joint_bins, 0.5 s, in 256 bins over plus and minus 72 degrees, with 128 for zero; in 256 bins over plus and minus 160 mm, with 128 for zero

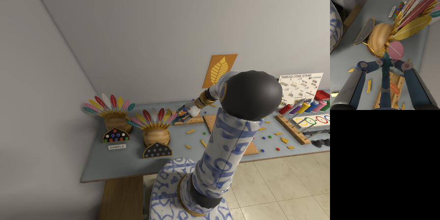R joints 17 13 -5 120 41 69 -45, 411 18 1080, 2 64 -77, 100 -1 2, 0, tips 0 -5 145, 4 6 144, -4 6 145. Torso joints 587. Base. Camera 18 141 1610, 67 -7 -74, -11 -99 0

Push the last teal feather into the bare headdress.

127 128 129 129 129 126 128 37 128 107 151 148 142 163 108 141 165 128 128 128 128
